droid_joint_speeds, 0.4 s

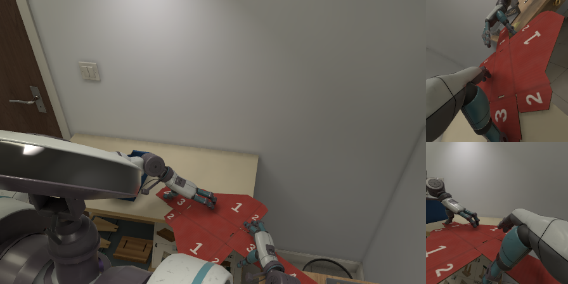R joints 2 32 -11 112 62 -23 -2, 575 -160 847, 34 62 -71, 88 6 48, 119, tips 21 -14 152, 30 130 154, 6 130 154. L joints 65 43 -72 87 89 -43 -62, 709 114 822, 27 -4 -96, -5 100 -6, 119, tips 21 45 129, 30 -160 130, 6 -160 131. Torso joints 542. Base. Camera -171 -314 1913, 74 27 -62, 34 -94 0

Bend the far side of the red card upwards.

[0.09, 0.04, -0.04, -0.07, 0.08, 0.01, -0.03, 0.00, 0.000, 0.000, 0.000, 0.000, 0.000, 0.000, 0.000, 0.000, 0.000, 0.00, 0.00, 0.00, 0.00, 0.00, 0.00, 0.00, 0.00, 0.001, -0.003, 0.003, 0.000, 0.000, 0.000, 0.000, 0.000, 0.000, 0.000, 0.000, 0.000, 0.000]
